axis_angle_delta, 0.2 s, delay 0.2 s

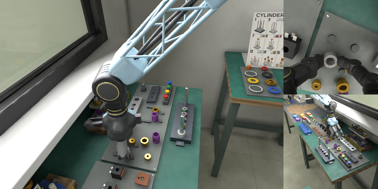R 866 183 33, 2 -3 -100, 48 -88 3, 22, tips 0 -24 176, 30 114 166, 0 21 178, -30 113 167. Camera 611 511 561, 37 -71 -60, -90 -42 -7

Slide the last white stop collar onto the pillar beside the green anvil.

position: -2.2 -4.5 4.4; rotation: 0.01 -0.02 -1.00 11.5; gripper: 0.8; thumb: 0.0 0.8 -0.2; index: 0.0 -0.9 0.6; middle: 0.0 -1.2 -0.4; ring: 0.0 -1.1 0.6
